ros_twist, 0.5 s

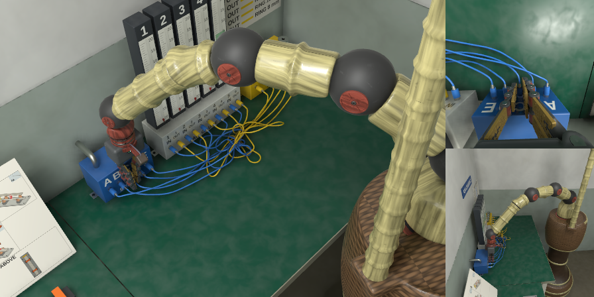R 585 559 56, 6 3 -100, -39 92 0, 12. Base. Camera -396 584 1186, 64 -20 -74, -36 -93 -6

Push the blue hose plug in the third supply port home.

twist: {linear: {x: 0.016, y: 0.006, z: 0.009}, angular: {x: 0.00, y: 0.01, z: 0.01}}
gripper: {position: 0.000}
cmd_vel: {linear: {x: 0.000, y: 0.000}, angular: {z: 0.000}}
